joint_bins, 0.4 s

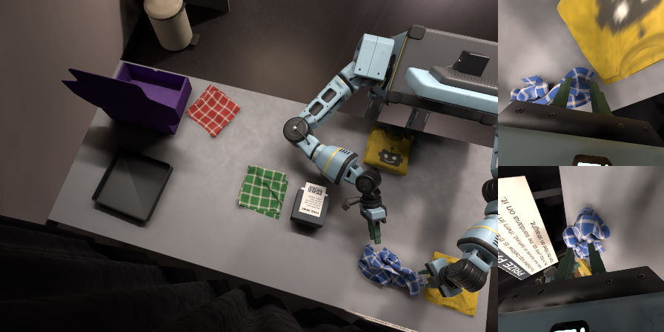R joints 101 36 -68 110 -148 58 139, 644 -70 884, 77 40 -50, -44 -23 -87, 27. L joints 125 4 -82 28 88 -88 -27, 726 126 858, 8 -12 -99, 77 64 -1, 35. Torso joints 296. Base. Camera 877 -407 2142, -28 -12 -95, -29 96 -4

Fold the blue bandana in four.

126 121 127 111 127 119 122 50 128 128 128 128 128 128 128 81 128 128 128 128
